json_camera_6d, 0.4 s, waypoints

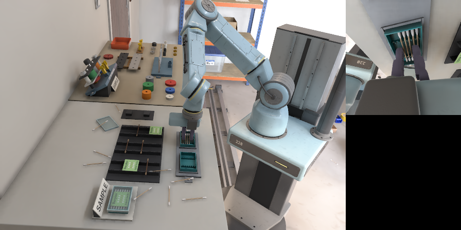R 61 77 1011, -5 84 54, -100 -6 -1, 16. Camera 639, 5 -84 -54
{"arm": {"position": [0.061, 0.077, 1.011], "rotation": [-0.026, 0.543, -0.839, -0.998, -0.059, -0.008], "gripper": 0.016}}

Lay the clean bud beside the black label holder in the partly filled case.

{"arm": {"position": [0.043, 0.049, 1.008], "rotation": [0.015, 0.545, -0.839, -0.998, -0.038, -0.043], "gripper": 0.012}}
